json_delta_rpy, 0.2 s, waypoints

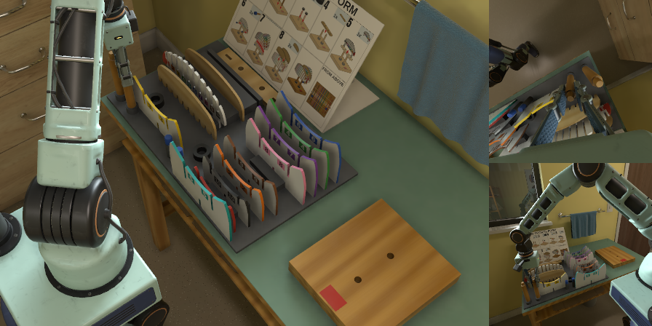R 342 451 135, 0 0 -100, 27 96 0, 20. Base. Camera -65 -584 1195, 36 49 -80, 80 -60 -1

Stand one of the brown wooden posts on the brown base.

{"arm": {"position": {"x": 0.0, "y": 0.0, "z": 7.5}, "rotation": {"roll": 0.1, "pitch": 0.0, "yaw": 0.0}, "grip": 0.00}}
